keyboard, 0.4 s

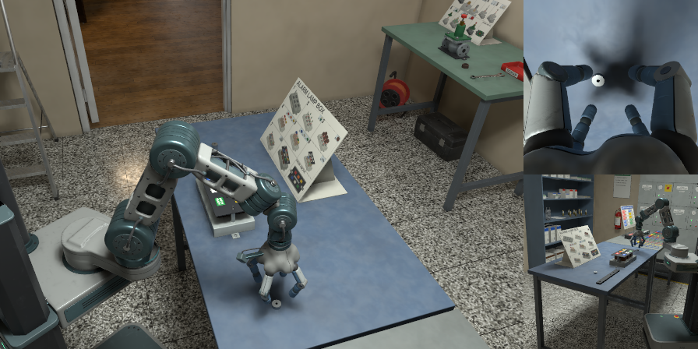R 70 982 821, -1 100 1, 44 0 90, 81, tips 0 -50 158, 50 0 157, 0 50 157, -50 0 157. Base. Camera 1045, 2 60 80, 100 -3 0

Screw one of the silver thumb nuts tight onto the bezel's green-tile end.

> d8 f14 s18
